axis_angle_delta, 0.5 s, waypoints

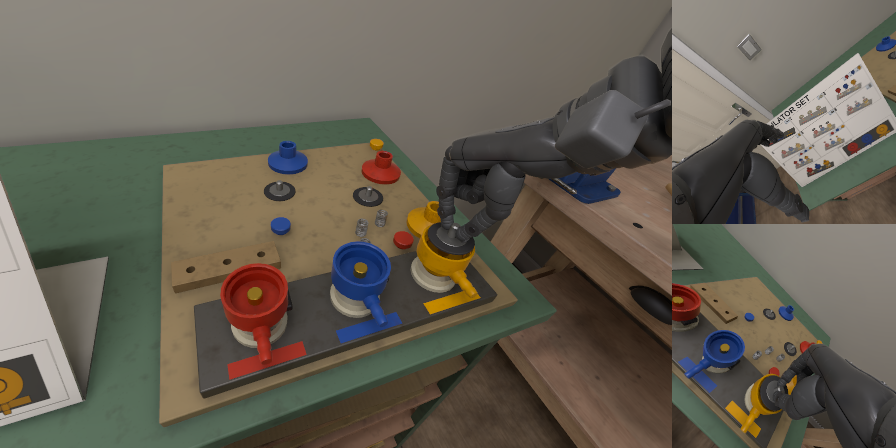R 386 -272 120, 0 0 -100, 98 21 0, 1, tips 15 35 124, 16 56 126, 7 45 63, -10 42 56, -22 42 51. L 328 401 333, 0 0 -100, -100 0 0, 96, tips 15 12 123, 21 -106 124, 4 -106 125, -13 -107 122, -28 -104 102. Base. Head -22 30. Camera 202 -33 346, 66 -32 -68, -36 -93 9

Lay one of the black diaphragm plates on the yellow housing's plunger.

right position: 0.1 0.0 -1.1; gripper: 0.0; thumb: 0.1 0.9 -0.3; index: 0.1 -0.9 -0.3; middle: 0.0 0.0 0.0; ring: 0.0 0.0 0.0; little: 0.0 0.0 0.0
left position: 0.0 0.0 0.0
base: 0.0 0.0 0.0
head: 0.1 0.0
